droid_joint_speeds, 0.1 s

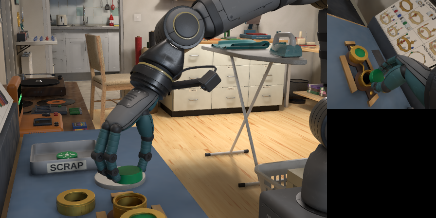R joints 20 2 28 110 16 34 -29, 490 69 93, 0 0 -100, 90 43 0, 35, tips 13 15 104, 18 62 105, 4 62 105. Torso joints 397. Camera 585 606 306, -26 -94 -23, -96 26 1

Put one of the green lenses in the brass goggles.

[-0.05, 0.08, -0.03, 0.02, -0.11, -0.04, 0.07, 0.76, 0.000, 0.000, 0.000, 0.000, 0.000, 0.000, 0.000, 0.000, 0.000, 0.000]
